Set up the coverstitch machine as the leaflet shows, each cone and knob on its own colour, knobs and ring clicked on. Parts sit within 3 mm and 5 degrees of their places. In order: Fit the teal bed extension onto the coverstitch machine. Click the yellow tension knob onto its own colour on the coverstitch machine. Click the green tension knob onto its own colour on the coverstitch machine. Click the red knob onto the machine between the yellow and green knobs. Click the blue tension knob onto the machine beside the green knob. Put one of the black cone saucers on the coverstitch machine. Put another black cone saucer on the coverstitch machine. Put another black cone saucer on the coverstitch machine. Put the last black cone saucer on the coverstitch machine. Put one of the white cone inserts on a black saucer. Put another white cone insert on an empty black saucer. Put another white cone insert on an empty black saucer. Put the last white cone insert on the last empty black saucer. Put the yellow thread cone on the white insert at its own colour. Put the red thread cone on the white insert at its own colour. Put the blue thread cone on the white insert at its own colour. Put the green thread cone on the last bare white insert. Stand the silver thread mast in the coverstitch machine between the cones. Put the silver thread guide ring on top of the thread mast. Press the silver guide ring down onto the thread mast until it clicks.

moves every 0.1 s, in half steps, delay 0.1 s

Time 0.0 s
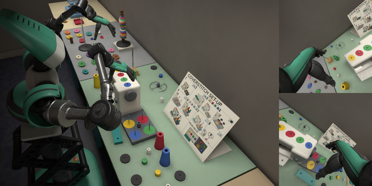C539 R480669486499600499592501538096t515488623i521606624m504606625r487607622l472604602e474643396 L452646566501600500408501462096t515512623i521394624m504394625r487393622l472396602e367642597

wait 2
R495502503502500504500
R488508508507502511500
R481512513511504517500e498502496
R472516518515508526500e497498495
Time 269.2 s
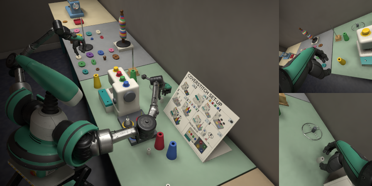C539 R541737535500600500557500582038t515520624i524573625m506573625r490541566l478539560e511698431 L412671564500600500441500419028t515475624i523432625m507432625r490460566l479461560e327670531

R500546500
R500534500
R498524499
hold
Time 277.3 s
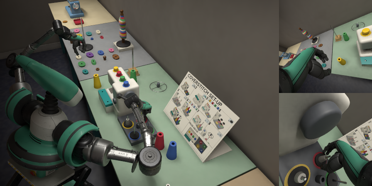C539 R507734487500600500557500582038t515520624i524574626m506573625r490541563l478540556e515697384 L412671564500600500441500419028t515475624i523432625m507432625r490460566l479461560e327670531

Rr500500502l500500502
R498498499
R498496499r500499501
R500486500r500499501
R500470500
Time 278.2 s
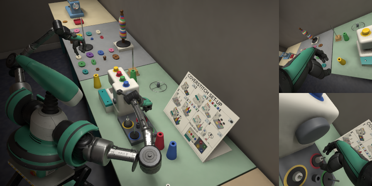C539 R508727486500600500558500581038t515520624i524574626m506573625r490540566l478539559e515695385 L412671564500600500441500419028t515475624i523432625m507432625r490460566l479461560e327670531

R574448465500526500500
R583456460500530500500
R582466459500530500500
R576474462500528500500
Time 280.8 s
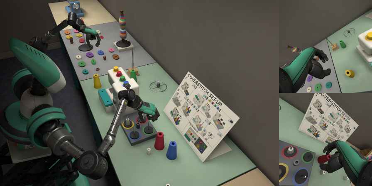C539 R515710455500600500598499521038t515520624i524574626m506573625r490540566l478539559e455692377 L430671586500600500417500445028t515475624i523432625m507432625r490460566l479461560e340670587

R501500498 B506543458
B504532468
B502520480
hold
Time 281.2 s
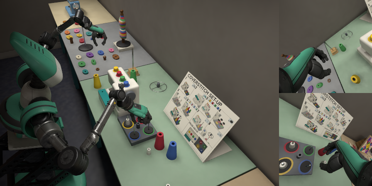C539 R504710451500600500600500506038t515520624i524574626m506573625r490540566l478539559e437692381 L439671593500600500409500458028t515475624i523432625m507432625r490460566l479461560e349670604

hold
hold
hold
hold
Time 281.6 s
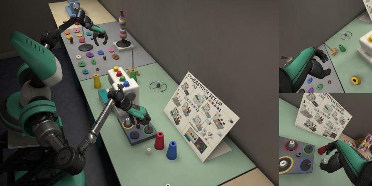C539 R504710450500600500600500505038t515520624i524574626m506573625r490540566l478539559e435692381 L441671593500600500409500459028t515475624i523432625m507432625r490460566l479461560e350670606

hold
hold
hold
R507512488500504500500
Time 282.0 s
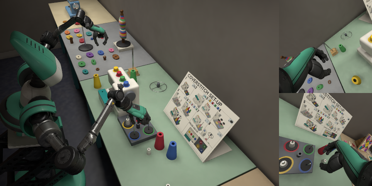C539 R504710450500600500600500505038t515520624i524574626m506573625r490540566l478539559e435692382 L440671593500600500409500459028t515475624i523432625m507432625r490460566l479461560e350670606

R516526474500510500500
R523540460500516500500
R527544455500518500500
R531550450500520500500
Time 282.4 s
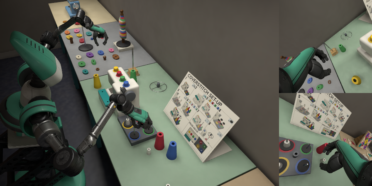C539 R506713447500600500600500500038t515520624i524574626m506573625r490540566l478539559e434693380 L440671593500600500409500459028t515475624i523432625m507432625r490460566l479461560e350670606

R534554447500520500500
R530550449500518500500
R525542458501516498500
R520534467501514498500
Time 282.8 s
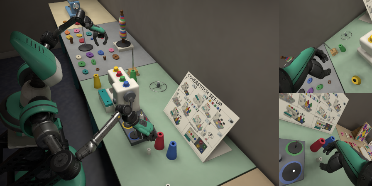C539 R513725436499600500599501485038t515520624i524574626m506573625r490540566l478539559e431694378 L440671593500600500409500459028t515475624i523432625m507432625r490460566l479461560e350670606

R516526474498510499500
R509514486498506499500
R502504494
hold
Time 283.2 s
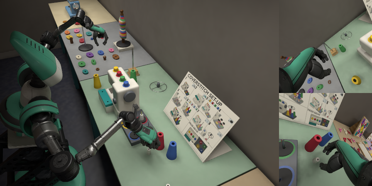C539 R516731430500600500598500478038t515520624i524574626m506573625r490540566l478539559e430695377 L440671593500600500409500459028t515475624i523432625m507432625r490460566l479461560e350670606

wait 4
R499498502
hold
hold
hold
R499518507
R499536510
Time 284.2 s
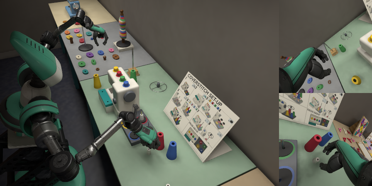C539 R516730430500600500597500478038t515520624i524574626m506573625r490540566l478539559e430695377 L440671593500600500409500459028t515475624i523432625m507432625r490460566l479461560e350670606

R499554510
R499558507
R499554504
R499544502
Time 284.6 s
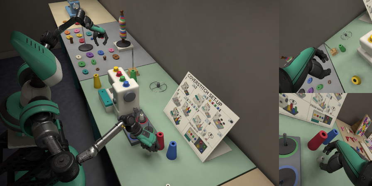C539 R516738432500600500597500478038t515520624i524574626m506573625r490540566l478539559e430696377 L440671593500600500409500459028t515475624i523432625m507432625r490460566l479461560e350670606

R500534500
R498524499
R498512499
R498506499
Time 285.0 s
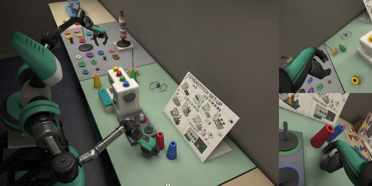C539 R516747432500600500597500478038t515520624i524574626m506573625r490540566l478539559e430697377 L440671593500600500409500459028t515475624i523432625m507432625r490460566l479461560e350670606

hold
Rt500499500
hold
R500496500t500504500i500494500m500495500
R500480500
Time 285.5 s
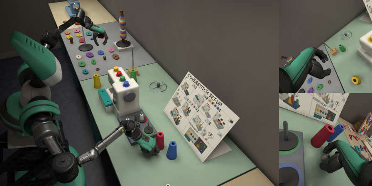C539 R516747432500600500597500478037t515521624i524574626m506573625r490540566l478539559e430697377 L440671593500600500409500459028t515475624i523432625m507432625r490460566l479461560e350670606

R500472500t500504500i500493500m500495500
R498478499t500504500i500493500m500495500
Rt500504500i500494500m500495500
Rt500504500i500493500m500495500
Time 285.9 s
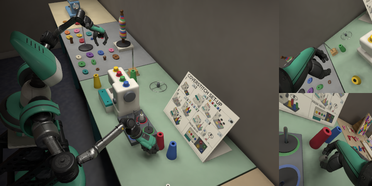C539 R516743432500600500597500478025t515526624i524565626m506566625r490540566l478539559e430697377 L440671593500600500409500459028t515475624i523432625m507432625r490460566l479461560e350670606

Rt500504500i500493500m500495500
Rt500504500i500493500m500495500
Rt500504500i500493499m500495500
Rt500499500i500498499m500494500
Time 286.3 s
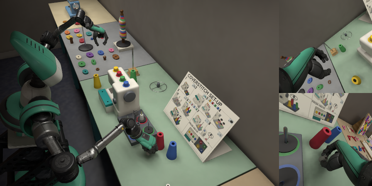C539 R516743432500600500597500478015t515529625i524558626m506561626r490540566l478539559e430697377 L440671593500600500409500459028t515475624i523432625m507432625r490460566l479461560e350670606

Rt501507498i499496498m500497498r500500499
Rt501515496i498494498m500496497r500500497l501501498
Rt502518495i498493498m500496497
Rt501513496i499494498r500500497l501501497
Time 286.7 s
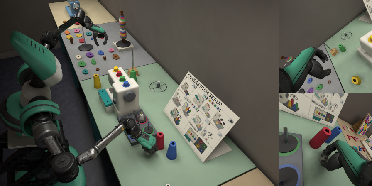C539 R516744432500600500597500478013t515530624i524556626m506560625r490540564l479539558e430697377 L440671593500600500409500459028t515475624i523432625m507432625r490460566l479461560e350670606

Rr500500497
R500496500i499493497m500494497l500500498
R499476502t501513497r500500497l500500498
R497452503500496500500t501513496m500493497l500500498
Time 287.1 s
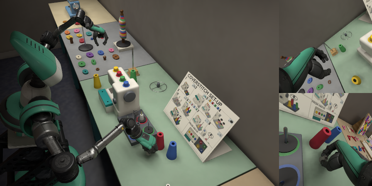C539 R516743432500600500597500478012t515531624i524555625m506560625r490540561l479540556e430697377 L440671593500600500409500459028t515475624i523432625m507432625r490460566l479461560e350670606

R488432514500488500500t502514496i498494498r500501497l500501498
R479422522500480500500r500501497l500501498
R470412535500472500500l500501498
R464408543500466500500t502515496i498493498r500501498l500501498
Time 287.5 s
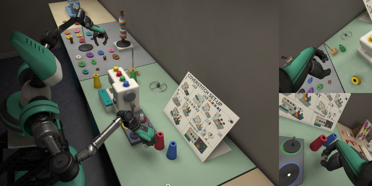C539 R513729435500600500599500487012t515531624i524556625m507560625r490541558l478541553e430695377 L440671593500600500409500459028t515475624i523432625m507432625r490460566l479461560e350670606

R460422547500460500500
R459442549500458500500t502517495i498492497m499492496
R460466547499460502500r499501499l500500499
R461482546499462502500
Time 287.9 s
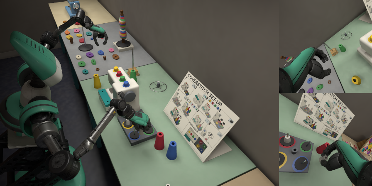C539 R505715445501600500599499515012t515531624i524556626m506560625r490542556l478542551e430694377 L440671593500600500409500459028t515475624i523432625m507432625r490460566l479461560e350670606

R467496540502466501500
R470504532502472501500
R477506525502478501500
R483504520500484500500
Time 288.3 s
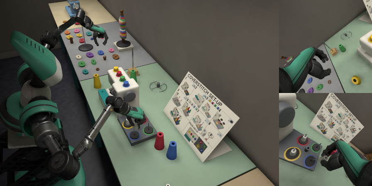C539 R499714452500600500594500534011t515531624i524556626m506560625r490542556l478542551e430693377 L440671593500600500409500459028t515475624i523432625m507432625r490460566l479461560e350670606

R491502511500490500500
R496502505
hold
hold
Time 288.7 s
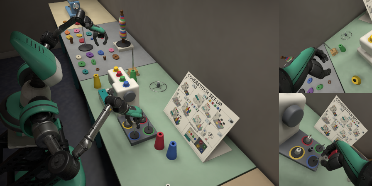C539 R497715455500600500591500542011t515531624i524556626m506560625r490542556l478542551e430694377 L440671593500600500409500459028t515475624i523432625m507432625r490460566l479461560e350670606

hold
R499502504
R498504509
R497506513
R498506512
R499508507
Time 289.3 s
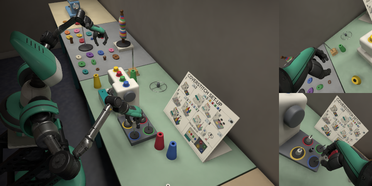C539 R497716456500600500591500542011t515531624i524556626m506560625r490542556l478542551e431694378 L440671593500600500409500459028t515475624i523432625m507432625r490460566l479461560e350670606

R499510502
R500512500
R500512500
R500512500
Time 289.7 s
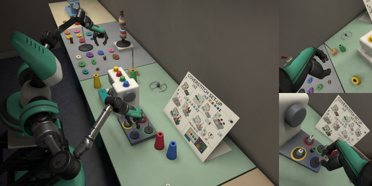C539 R497718457500600500591500542011t515531624i524556626m506560625r490542556l478542551e431694378 L440671593500600500409500459028t515475624i523432625m507432625r490460566l479461560e350670606

R498512499
hold
hold
hold
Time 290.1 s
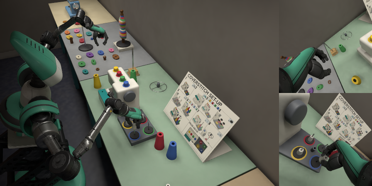C539 R497720457500600500591500542011t515531624i524556626m506560625r490542556l478542551e430694377 L440671593500600500409500459028t515475624i523432625m507432625r490460566l479461560e350670606

R500512500
R500528500
R500542500
R499544502
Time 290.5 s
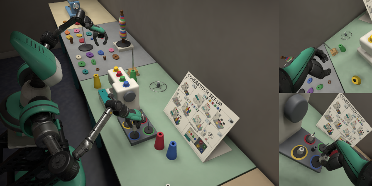C539 R497723457500600500591500542011t515531624i524556626m506560625r490542556l478542551e430695377 L440671593500600500409500459028t515475624i523432625m507432625r490460566l479461560e350670606

R499542502
R499538502
R500528500
R499520502
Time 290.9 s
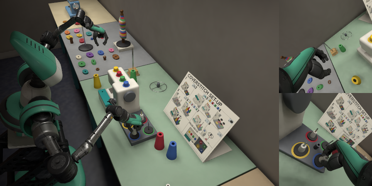C539 R497732457500600500591500542011t515531624i524555625m506560625r490542556l478542551e428695376 L440671593500600500409500459028t515475624i523432625m507432625r490460566l479461560e350670606

hold
hold
hold
Rt501509498i499496499m500496499
Rt501500500i500500501m500499500
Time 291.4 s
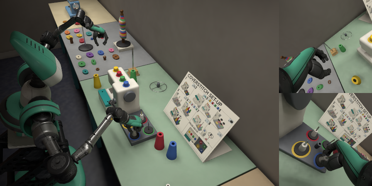C539 R497734457500600500591500542011t515531624i524555625m506560625r490542556l478542551e428696376 L440671593500600500409500459028t515475624i523432625m507432625r490460566l479461560e350670606

Rt500499500i500501500m500501500
R500500500t500499500i500502500m500502500
Rt500498499i500503499m500502499
Rt500498500i500503500m500503500
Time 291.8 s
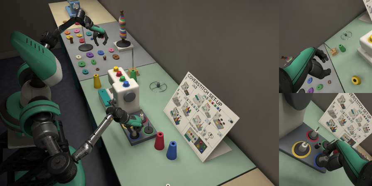C539 R497734457500600500591500542015t514529625i524556626m506561625r490542556l478542551e428696376 L440671593500600500409500459028t515475624i523432625m507432625r490460566l479461560e350670606

Rt501492500i500512500m500508500r500500503l500499503
Rt501491500i500515500m500510500r500499504
Rt501494500r500498507l501498506
Rt500498500m500505500l501499504
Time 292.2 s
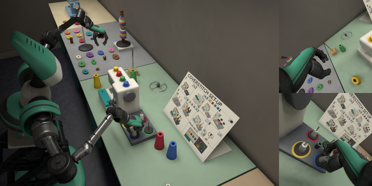C539 R497734457500600500591500542026t515524624i524564626m506567625r490542557l478541552e428696376 L440671593500600500409500459028t515475624i523432625m507432625r490460566l479461560e350670606

Rr500500504l500500503
Rr500500502l500500502
Rr500500502
hold
R500496500r500500502l501500501
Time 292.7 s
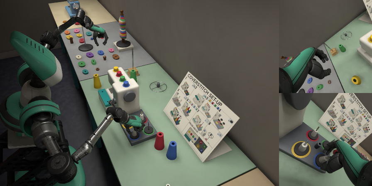C539 R497734457500600500591500542038t515520624i524573625m506573625r490541565l478540558e428696376 L440671593500600500409500459028t515475624i523432625m507432625r490460566l479461560e350670606

hold
R500484500l501500501
R498468499
R503450490500502500500
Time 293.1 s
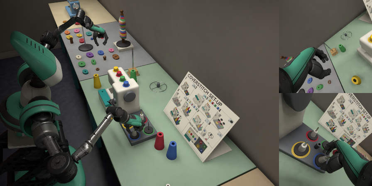C539 R497733457500600500591500542038t515520624i524573625m506573625r490541566l479540559e428696376 L440671593500600500409500459028t515475624i523432625m507432625r490460566l479461560e350670606

R515442473500506500500
R530450449500510500500
R545466425500514500500
R556486409500516500500
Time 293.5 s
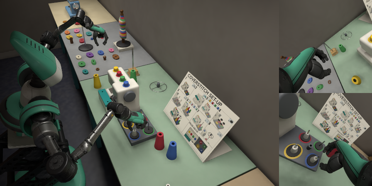C539 R500723452500600500592500538038t515520624i524573625m506573625r490541566l479540559e428694376 L440671593500600500409500459028t515475624i523432625m507432625r490460566l479461560e350670606

R560500401500518500500
R560510401500518500500
R558512403500516500500
R557516401500516500500
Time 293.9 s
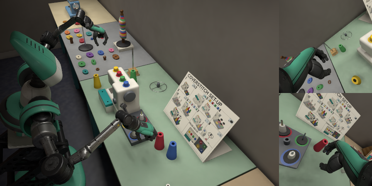C539 R513722431499600500597500526038t515520624i524573625m506573625r490541566l479540559e424694374 L440671593500600500409500459028t515475624i523432625m507432625r490460566l479461560e350670606

R555516400498516499500
R554518399498514499500
R551518399500514497500
R547518401501514498500
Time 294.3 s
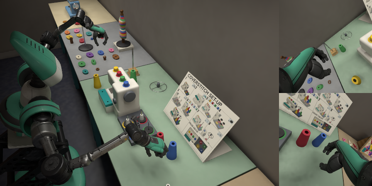C539 R523725413499600500599501517038t515520624i524573625m506573625r490541566l479540559e424694373 L440671593500600500409500459028t515475624i523432625m507432625r490460566l479461560e350670606

R543516403498512499500
R536514410498510499500
R530512421498510499500
R523508436500508500500
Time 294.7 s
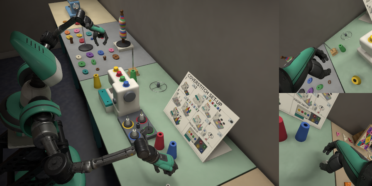C539 R533729391500600501600500508038t515520624i524573625m506573625r490541566l479540559e426695375 L440671593500600500409500459028t515475624i523432625m507432625r490460566l479461560e350670606

R518506450500506500500
R511504468498504499500
R504502485
hold
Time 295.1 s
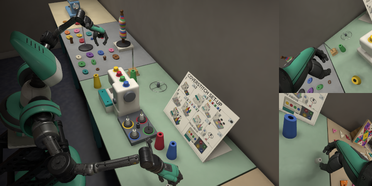C539 R536731382500600500600500504038t515520624i524573625m506573625r490541566l479540559e429696376 L440671593500600500409500459028t515475624i523432625m507432625r490460566l479461560e350670606

R498498499
hold
R500502500
R500518500
R500536500
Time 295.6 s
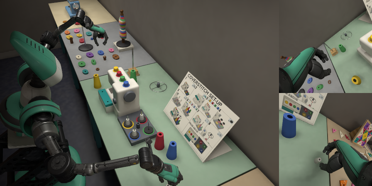C539 R536731382500600500600500504038t515520624i524573625m506573625r490541566l479540559e429696376 L440671593500600500409500459028t515475624i523432625m507432625r490460566l479461560e350670606

R500550500
R502556501
R502554501
R500546500
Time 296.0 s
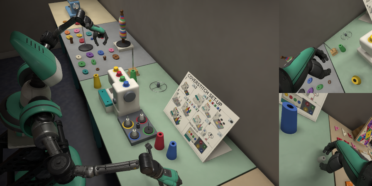C539 R536741382500600500600500504038t515520624i524573625m506573625r490541566l479540559e428697376 L440671593500600500409500459028t515475624i523432625m507432625r490460566l479461560e350670606

R498534499
R500522500
R500512500
hold
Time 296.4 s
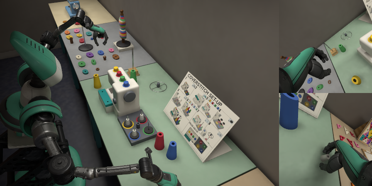C539 R536747382500600500600500504038t515520624i524573625m506573625r490541566l479540559e428697376 L440671593500600500409500459028t515475624i523432625m507432625r490460566l479461560e350670606

hold
hold
R500488500t500505500i500495500m500496500
R500474500
R500472500i500495500m500495500
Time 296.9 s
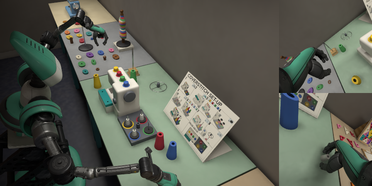C539 R536746382500600500600500504034t515523624i524571625m506572625r490541566l479540559e428697376 L440671593500600500409500459028t515475624i523432625m507432625r490460566l479461560e350670606

Rt500504500i500495500m500495500
Rt500504500i500495500
Ri500495500m500495500
Rt500504500i500495500m500495500
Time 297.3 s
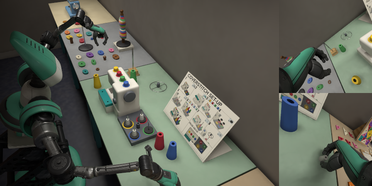C539 R536743382500600500600500504023t515528624i524565626m506566625r490541566l479540559e428697376 L440671593500600500409500459028t515475624i523432625m507432625r490460566l479461560e350670606

Rt500504500i500495500
Rt500504500i500494500m500495500
Rt500499500i500494500m500495500
Rt500503499i500498499m500499499
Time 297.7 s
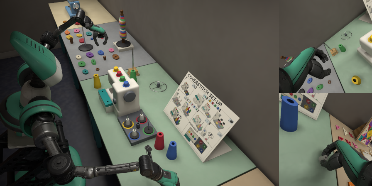C539 R536743382500600500600500504015t515530625i524559626m506561626r490541566l479540559e428697376 L440671593500600500409500459028t515475624i523432625m507432625r490460566l479461560e350670606

Rt501511497i499497498m500498498r500500498l500500499
Rt502519494i499496497m500496497r500500497l500500497
Rt502518494i498493497m500493497
Rt501516495m500492497r500500497
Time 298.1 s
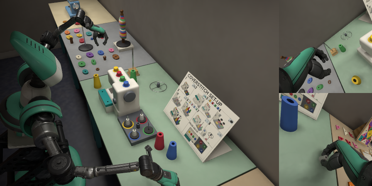C539 R536743382500600500600500504012t516533624i524559625m506562625r490541564l479540557e428697376 L440671593500600500409500459028t515475624i523432625m507432625r490460566l479461560e350670606

R500488500t501514496i498491498r500500497l501501498
R500468500l501501498
R499448507r500500497l501501498
R499434517500498500500t501515495i499492497l500500498
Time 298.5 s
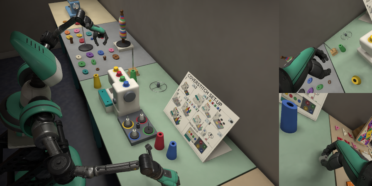C539 R536741382500600500600500504012t515533624i524558626m506561625r490541561l479540555e428697376 L440671593500600500409500459028t515475624i523432625m507432625r490460566l479461560e350670606

R496430539500494500500r500501497l500500498
R493432562500492500500
R487440583500490500500i498493497r500501497l500501498
R484448594500488500500
